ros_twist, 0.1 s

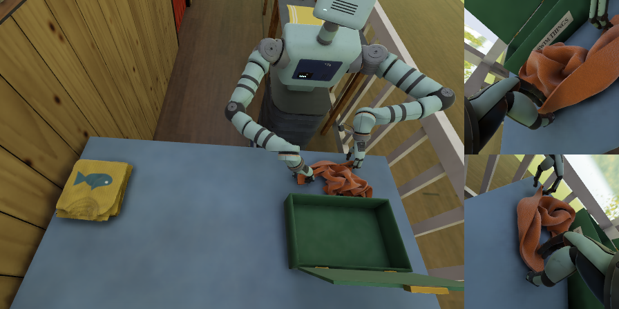R 567 -59 819, 0 0 -100, 21 98 0, 37, tips 13 14 104, 18 64 105, 4 64 105. L 486 163 843, 0 0 -100, -99 -14 0, 22, tips 13 -23 103, 18 -57 105, 3 -59 105. Base. Camera 1020 -384 1697, -53 2 -85, -4 100 5

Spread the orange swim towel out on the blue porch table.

right_twist: {linear: {x: 0.000, y: 0.000, z: 0.000}, angular: {x: 0.00, y: 0.00, z: 0.00}}
right_gripper: {position: 0.038}
right_thumb: {thumb_x: 0.000, thumb_y: 0.000, thumb_z: 0.000}
right_index: {index_x: 0.000, index_y: 0.000, index_z: 0.000}
right_middle: {middle_x: 0.000, middle_y: 0.000, middle_z: 0.000}
left_twist: {linear: {x: 0.000, y: 0.000, z: 0.000}, angular: {x: 0.00, y: 0.00, z: 0.00}}
left_gripper: {position: 0.022}
left_thumb: {thumb_x: 0.001, thumb_y: -0.002, thumb_z: 0.013}
left_index: {index_x: 0.000, index_y: 0.019, index_z: 0.006}
left_middle: {middle_x: 0.000, middle_y: 0.025, middle_z: 0.004}
cmd_vel: {linear: {x: 0.000, y: 0.000}, angular: {z: 0.00}}
